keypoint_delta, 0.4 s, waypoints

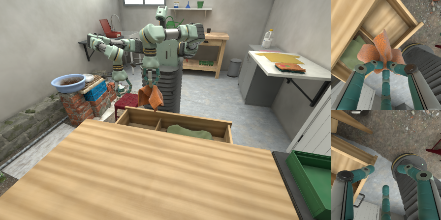R -276 458 869, 0 100 0, 24 0 97, 60, tips 0 -38 146, 33 19 147, -33 19 147. L -75 345 742, -2 100 -8, -86 3 50, 7, tips 0 9 145, 9 -8 145, -12 -6 146. Base. Camera 1358, 0 57 82, 100 -1 0

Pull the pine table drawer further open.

R556533463502501503500501494t500500500i500500500m500500500 L511500479482503512512497468t500473480i467522469m535520468 B500500500
